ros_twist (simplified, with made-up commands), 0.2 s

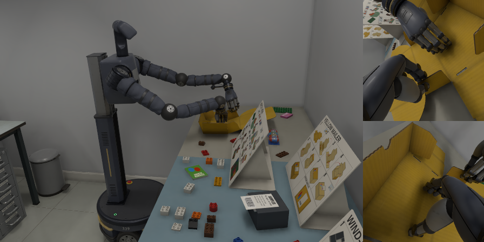R 616 -20 16, 3 1 -100, 10 99 2, 88, tips 15 -5 124, 21 98 125, 4 99 125, -13 99 122, -28 98 106. L 708 113 74, 29 -2 -96, 7 100 0, 0, tips 17 -45 121, 22 -57 124, 5 -57 125, -12 -54 122, -28 -55 109. Base. Camera 550 -1775 726, -9 93 -36, 100 8 -5

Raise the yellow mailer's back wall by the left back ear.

right_twist: {linear: {x: 0.000, y: 0.000, z: 0.000}, angular: {x: 0.00, y: 0.00, z: 0.00}}
right_gripper: {position: 0.073}
right_thumb: {thumb_x: 0.000, thumb_y: 0.000, thumb_z: 0.000}
right_index: {index_x: 0.000, index_y: 0.000, index_z: 0.000}
right_middle: {middle_x: 0.000, middle_y: 0.000, middle_z: 0.000}
right_ring: {ring_x: 0.000, ring_y: 0.000, ring_z: 0.000}
right_little: {little_x: 0.000, little_y: 0.000, little_z: 0.000}
left_twist: {linear: {x: -0.036, y: 0.005, z: -0.003}, angular: {x: -0.04, y: -0.04, z: 0.00}}
left_gripper: {position: 0.000}
left_thumb: {thumb_x: 0.000, thumb_y: 0.000, thumb_z: 0.000}
left_index: {index_x: 0.000, index_y: 0.000, index_z: 0.000}
left_middle: {middle_x: 0.000, middle_y: 0.000, middle_z: 0.000}
left_ring: {ring_x: 0.000, ring_y: 0.000, ring_z: 0.000}
left_little: {little_x: 0.000, little_y: 0.000, little_z: 0.000}
cmd_vel: {linear: {x: 0.000, y: 0.000}, angular: {z: 0.00}}
